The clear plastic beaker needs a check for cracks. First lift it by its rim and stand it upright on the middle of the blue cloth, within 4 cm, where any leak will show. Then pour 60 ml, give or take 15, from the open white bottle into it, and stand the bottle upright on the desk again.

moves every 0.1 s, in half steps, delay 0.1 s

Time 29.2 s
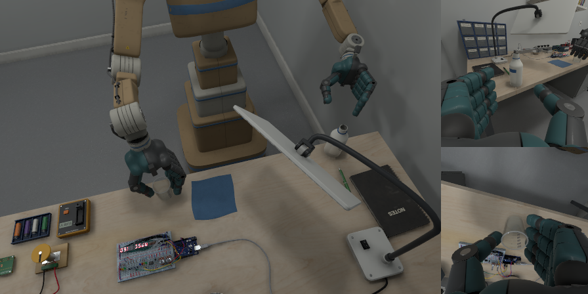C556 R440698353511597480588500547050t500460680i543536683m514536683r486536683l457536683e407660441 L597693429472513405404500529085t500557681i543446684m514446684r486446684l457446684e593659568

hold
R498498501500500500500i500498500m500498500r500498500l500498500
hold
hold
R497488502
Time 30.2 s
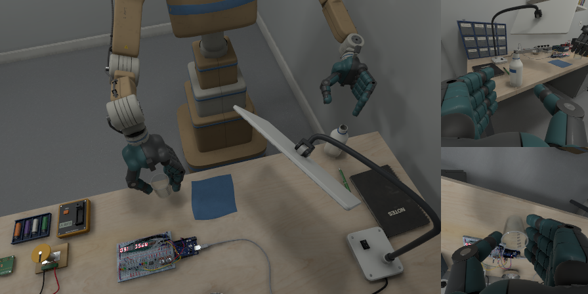C556 R440690352511597479588500548050t500460680i543536683m514536683r486536683l457536683e407658440 L597693429472513405404500529085t500557681i543446684m514446684r486446684l457446684e593659568

R552460497500486500500
R565470495500482500500
R574480494500482500500
R577490494500480500500
R577504494499480498500
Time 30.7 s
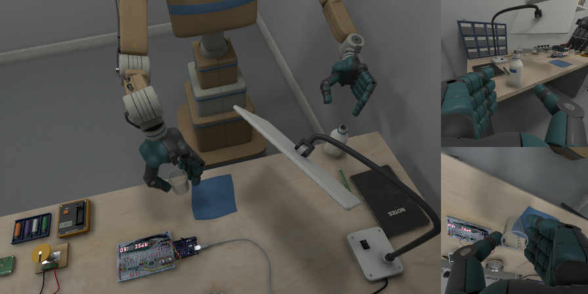C556 R458682351514597481580500560050t500460680i543536683m514536683r486536683l457536683e418653434 L597693428472513405404500529085t500557681i543446684m514446684r486446684l457446684e593659568

R575514495499480498500
R568520496500482500500
R561520496499484498500
R543516499499488498500
R524508500499494498500
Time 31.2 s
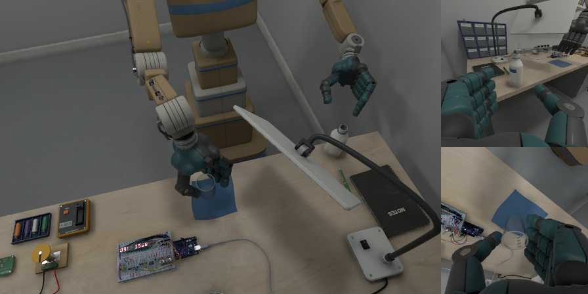C556 R477688349517597484568500573050t500460680i543536683m514536683r486536683l457536683e432650432 L597693429472513405404500529085t500557681i543446684m514446684r486446684l457446684e593659568

R510502500499498498500
hold
hold
R497502502
R495512503
R496522505
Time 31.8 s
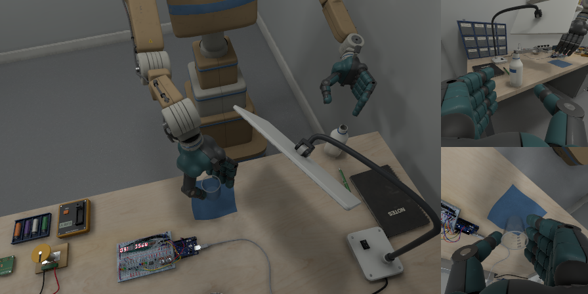C556 R479689348518597484567500574050t500460680i543536683m514536683r486536683l457536683e435649432 L597693429472513405404500529085t500557681i543446684m514446684r486446684l457446684e593659568

R496526505
R496526505
R498520504
R498512504
R498506501
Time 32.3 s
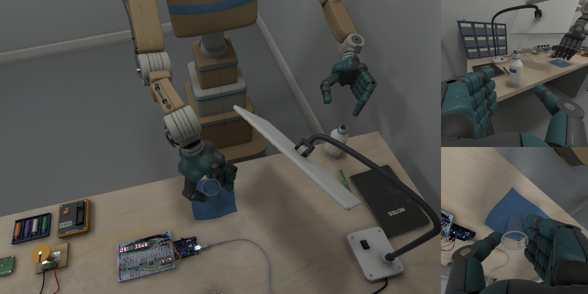C556 R479696349518597484567500574050t500460680i543536683m514536683r486536683l457536683e435652434 L597693429472513405404500529085t500557681i543446684m514446684r486446684l457446684e593659568

R498502501
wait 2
Rt500503500 Lt500498500i500502500m500502500r500502500l500502500
Rt500501500i500499500m500499500r500499500l500499500 Li500501500m500501500r500501500l500501500
Rt500499500i500501500m500501500r500501500l500501500 Lt500493500i500503500m500503500r500503500l500503500
Rt500499500i500502500m500502500r500502500l500502500 Lt500499500i500501500m500501500r500501500l500501500
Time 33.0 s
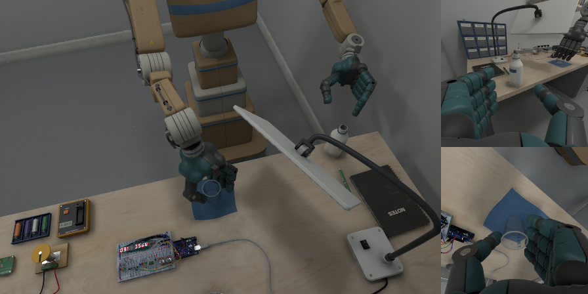C556 R479697349518597484567500574051t500460680i543536684m514536684r486536684l457536684e435652434 L597693429472513405404500529082t500555681i543447684m514447684r486447684l457447684e593659568

Rt500498500i500503500m500503500r500503500l500503500 Lt500494500i500503500m500503500r500503500l500503500
Rt500497500i500503500m500503500r500503500l500503500 Lt500501500i500501500m500501500r500501500l500501500
Rt500494500i500506500m500506500r500506500l500506500
R497496502t500489500i500511500m500511500r500511500l500511500
Rt500485500i500514500m500515500r500514500l500514500
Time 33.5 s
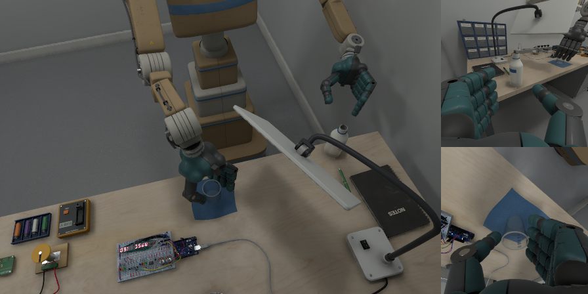C556 R479697349518597484567500574062t500455680i543542684m514542684r486542684l457542684e435652434 L597693429472513405404500529079t500554681i543449684m514449684r486449684l457449684e593659568

Rt500488500
Ri500507500m500507500r500507500l500507500
hold
hold
hold
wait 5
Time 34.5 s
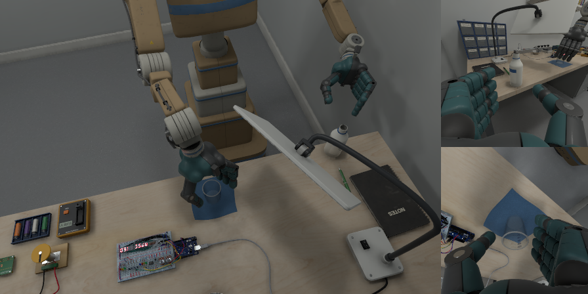C556 R479697349518597484567500574084t500444680i543553684m514553684r486553684l457553684e435652434 L597693429472513405404500529079t500554681i543449684m514449684r486449684l457449684e593659568

hold
L498496501
L495496493
L491498484
R497488502 L488500469
R496474501 L484500457
R490456500 L479500446502502499500
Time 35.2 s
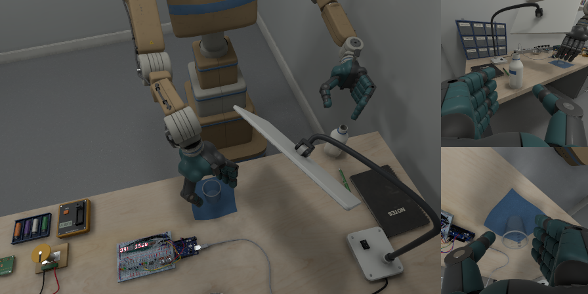C556 R479695349518597484567500574084t500444680i543553684m514553684r486553684l457553684e434652434 L595693422471513405404500529079t500554681i543449684m514449684r486449684l457449684e591664562

R480444502 L478502442
R462440505 L479502444
R443442506 L480502445
R424450507 L481504450
R413456508 L482504451
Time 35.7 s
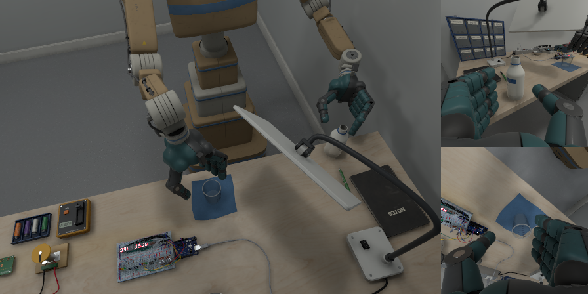C556 R467681350518597483567500574084t500444680i543553684m514553684r486553684l457553684e425650432 L589695406471514405404500530079t500554681i543449684m514449684r486449684l457449684e585672547

R408458509 L484502457
R411458510 L487500465
R415460509 L492502471
R425466509 L493502476
R445474505 L493498483
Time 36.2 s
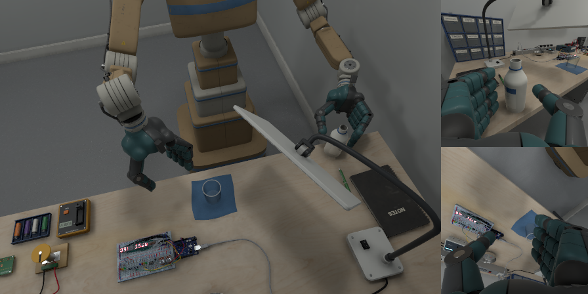C556 R444670352518597483567500575084t500444680i543553684m514553684r486553684l457553684e406647431 L586697396471514405404500530079t500554681i543449684m514449684r486449684l457449684e582676538

R465482506 L496498491
R483490504
hold
hold
hold
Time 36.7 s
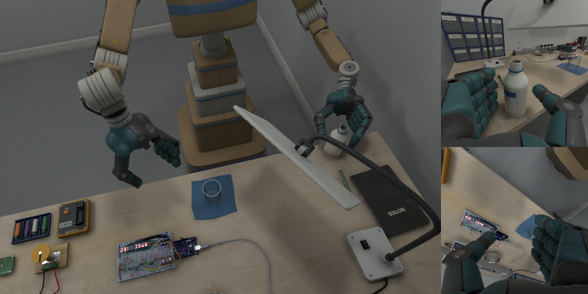C556 R440669353518597484567500575084t500444680i543553684m514553684r486553684l457553684e402646431 L586697394471514405404500529079t500554681i543449684m514449684r486449684l457449684e581676536

hold
L498496501
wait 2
L497496500t500495500i500506500m500506500r500506500l500506500
R500496503 L495496496t500489500i500511500m500511500r500511500l500511500
L497496495t500488500i500512500m500512500r500512500l500512500
R500498503 L497496495t500488500i500512500m500512500r500512500l500512500
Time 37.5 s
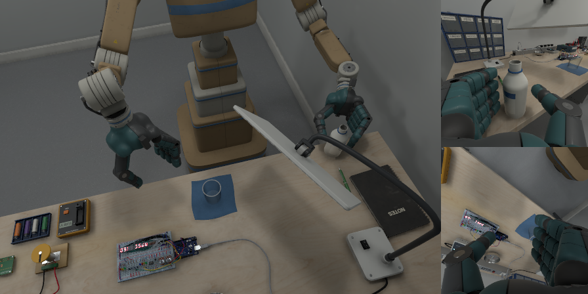C556 R440668353518597484567500575084t500444680i543553684m514553684r486553684l457553684e402646431 L585697393471514405404500529064t500548681i543457684m514457684r486457684l457457684e581676535

Lt500488500i500511500m500511500r500511500l500511500
Lt500489500i500505500m500505500r500505500l500505500
Lt500499500i500505500m500505500r500505500l500501500
Lt500496498i500501499m500501499r500501499l500501499
Lt500492498i500503499m500503499r500503499l500503499
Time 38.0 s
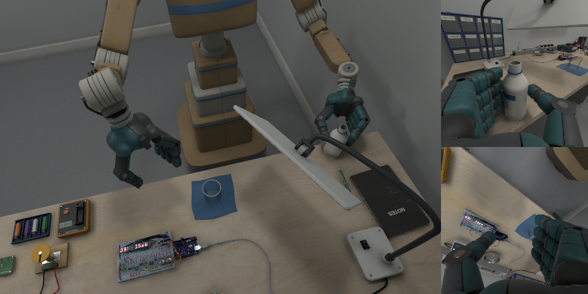C556 R440669353518597484567500575084t500444680i543553684m514553684r486553684l457553684e402646431 L585697393471514405404500529050t500542681i543465684m514465684r486465684l457465684e581676535

Lt500488497i500504499m500504499r500504499l500504499
hold
Lt500489498i500505499m500505499r500505499l500505499
hold
hold
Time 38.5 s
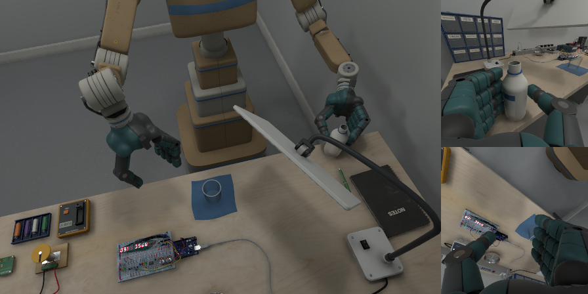C556 R440669353518597484567500575084t500444680i543553684m514553684r486553684l457553684e402646431 L585697393471514405404500529048t500540680i543465684m514465684r486465684l457465684e581676535

hold
hold
L500490503
L498484501
L490474497497502500500
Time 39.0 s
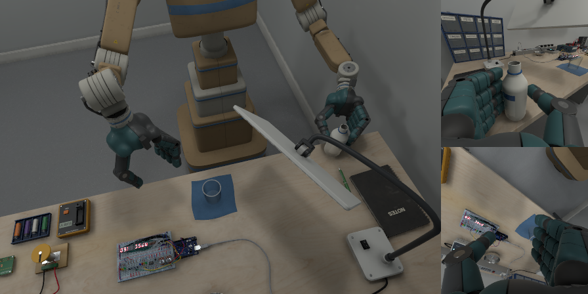C556 R440669353518597484567500575084t500444680i543553684m514553684r486553684l457553684e402646431 L585696393471514405404500529048t500540680i543465684m514465684r486465684l457465684e581676535

L477468492494502499500
L457470484493504500500
L437478477490508500500
L421486473486510498500
L414492468485510496500
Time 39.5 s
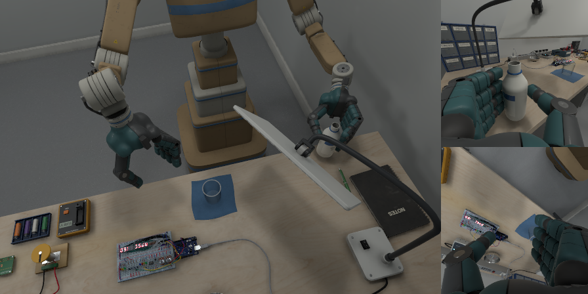C556 R440669353518597484567500574084t500444680i543553684m514553684r486553684l457553684e402646431 L572690388466507406406504535048t500540680i543465684m514465684r486465684l457465684e574680531

L411494468487510495500
L409496472487512495500
R500496503 L410498473488512494500
L410500473490510493500
L411502472491510494500
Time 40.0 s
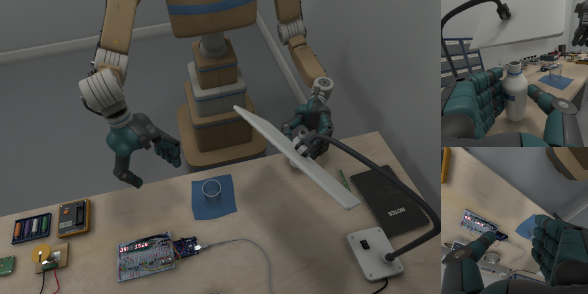C556 R440669353518597484567500575084t500444680i543553684m514553684r486553684l457553684e402646431 L549690380458498409410512542048t500540680i543465684m514465684r486465684l457465684e560684522

L411502472493510497500
L411502472495510496500
L410502471495510493500
L414500468495508489500
L418498468495508486500
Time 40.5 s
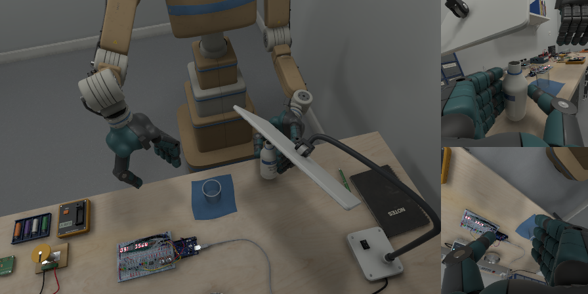C556 R440669353518597484567500574084t500444680i543553684m514553684r486553684l457553684e402646431 L521692370450494414415521548048t500540680i543465684m514465684r486465684l457465684e542684509

L427498466492508481500
L437500464490506475500
L454500464489504471500
L473500463488502469500
L489500464487500468500
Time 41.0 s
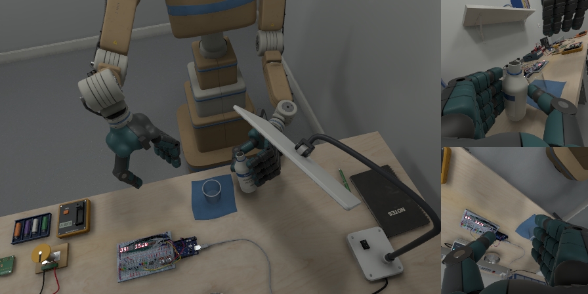C556 R440669353518597484567500575084t500444680i543553684m514553684r486553684l457553684e402646431 L506693360445498417425545548048t500540680i543465684m514465684r486465684l457465684e535680497

L498498462488498467500
L501496460487498468500
L501492457484500467500
L495492455486500466500
L488488452487500468500
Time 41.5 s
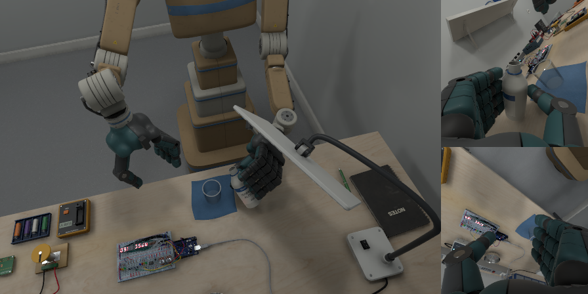C556 R440669353518597484567500575084t500444680i543553684m514553684r486553684l457553684e402646431 L505693349445503416442570540048t500540680i543465684m514465684r486465684l457465684e537675488

L480486455486500470500
L477484460487500475500
L480486472492500481500
L485488486496502488500
L493492497498500494500
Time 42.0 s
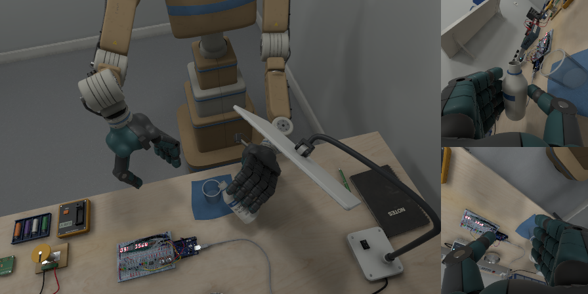C556 R440669353518597484567500575084t500444680i543553684m514553684r486553684l457553684e402646431 L499691337446506416461586532048t500540680i543465684m514465684r486465684l457465684e536666474

hold
hold
hold
L499496506495502493500
L497496507491502487500
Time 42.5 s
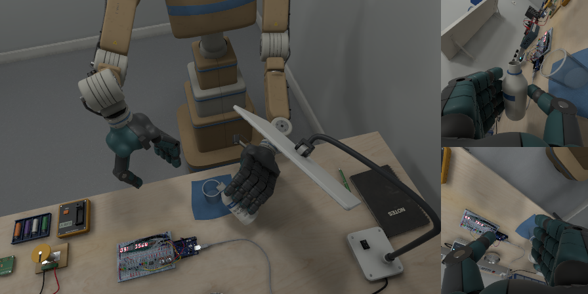C556 R440669353518597484567500575084t500444680i543553684m514553684r486553684l457553684e402646431 L498691337446506416462587531048t500540680i543465684m514465684r486465684l457465684e536666474

L496494508490500485500
L493494507490500485500
L493494507491502484500
L494492509491502484500
L494490509488502484500
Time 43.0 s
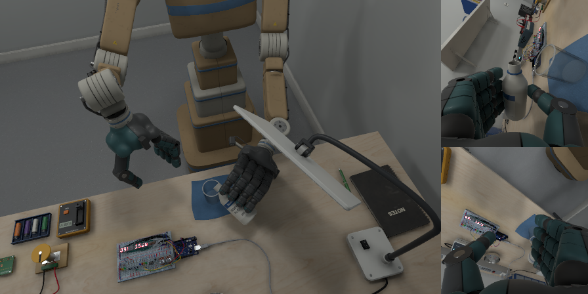C556 R440669353518597484567500575084t500444680i543553684m514553684r486553684l457553684e402646431 L497691337446506416476594523048t500540680i543465684m514465684r486465684l457465684e535666474

L496492508490502485500
L497492507493502490500
L499492506497500495500
L499492506499500498500
L499492506499500498500
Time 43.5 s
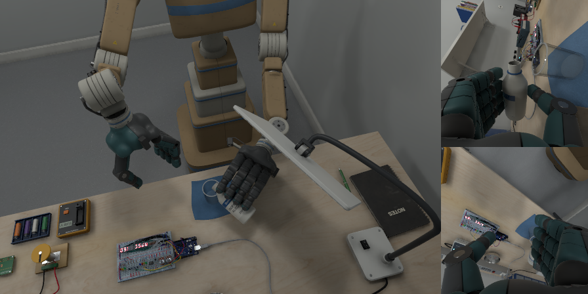C556 R440669353518597484567500575084t500444680i543553684m514553684r486553684l457553684e402646431 L496691338446506416486598517048t500540680i543465684m514465684r486465684l457465684e534666474

L500492507498500497500
hold
L499492506499500498500
L499492506499500498500
L501492504498500497500
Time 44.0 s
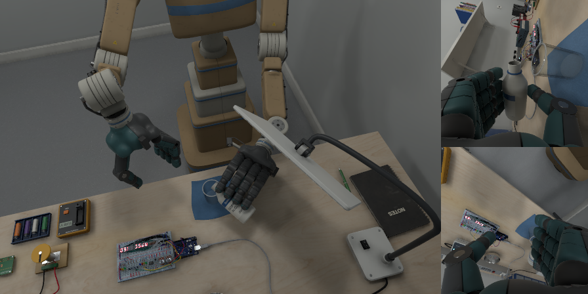C556 R440669353518597484567500575084t500444680i543553684m514553684r486553684l457553684e402646431 L495691338446506416488598515048t500540680i543465684m514465684r486465684l457465684e534666475

hold
L502492506499500498500
L500492507498502497500
hold
L501494504499500498500
